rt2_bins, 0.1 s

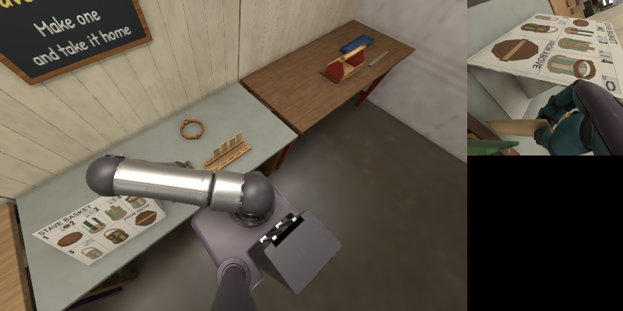R 463 248 134, 44 5 -89, 0 100 6, 1, tips 15 38 124, 22 54 125, 5 54 125, -10 40 66, -22 39 59. Base. Camera -6 117 1034, 37 -29 -88, -61 -79 0

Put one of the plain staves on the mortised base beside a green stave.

0 129 124 127 127 127 128 255 128 128 128 128 128 128 128 128 128 128 128 128 128 128 128 128 128 128
